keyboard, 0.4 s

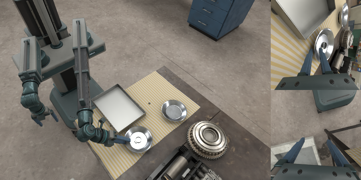R -506 966 489, 0 100 1, 94 0 33, 80. L -36 894 346, 71 70 12, 69 -72 11, 22. Camera 1673, 1 79 61, 100 -1 0

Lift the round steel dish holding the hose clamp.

L> x22
